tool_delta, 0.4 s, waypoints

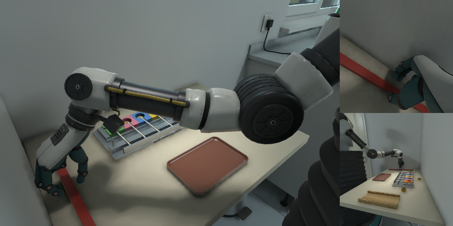R -210 386 320, 1 100 0, -78 0 -63, 30, tips 15 24 124, 23 69 125, 6 69 125, -10 40 65, -21 39 59. Base. Camera 425, 1 53 85, 100 -2 0

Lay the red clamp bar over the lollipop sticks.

R500500504500500500499t500502501i500499500m500500500r500500501l501500500 B500500501
